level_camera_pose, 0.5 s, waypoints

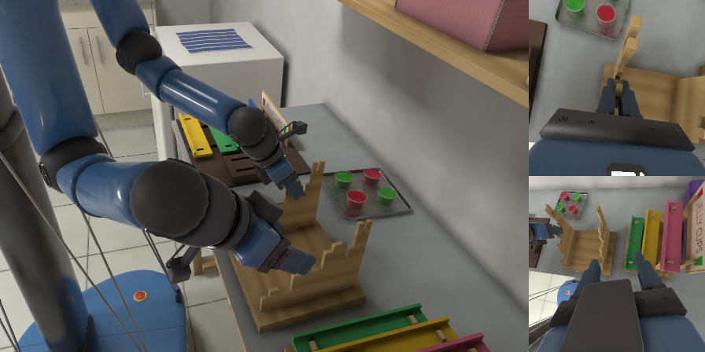R 52 419 402, 59 70 40, 56 0 -83, 64. L 100 592 745, 51 84 18, 34 0 -94, 13. Base. Camera 738, 3 60 80, 100 -5 0
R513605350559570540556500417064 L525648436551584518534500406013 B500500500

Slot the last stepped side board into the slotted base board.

L525650436551584518534499406000
